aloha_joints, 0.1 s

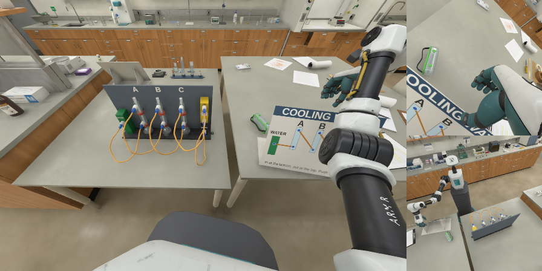R joints 74 19 55 17 -101 -17, 635 -398 460, -13 -2 -99, 98 12 -13, 55, tips 15 12 125, 21 81 126, 4 83 126, -13 82 121, -27 88 109. Torso joints 437. Base. Head 12 49. Camera 71 11 777, 64 13 -75, 20 -98 0
[1.283, 0.338, 0.963, 0.302, -1.760, -0.296, 0.58, 0.015, 0.012, 0.125, 0.021, 0.081, 0.126, 0.004, 0.083, 0.126, -0.013, 0.082, 0.121, -0.027, 0.088, 0.109, 0.437, 0.000, 0.000, 0.000, 0.201, 0.849]

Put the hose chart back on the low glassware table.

[1.223, 0.350, 1.045, 0.329, -1.785, -0.276, 0.53, 0.015, 0.013, 0.125, 0.021, 0.079, 0.126, 0.004, 0.079, 0.126, -0.013, 0.080, 0.121, -0.027, 0.082, 0.109, 0.437, 0.000, 0.000, 0.000, 0.200, 0.849]
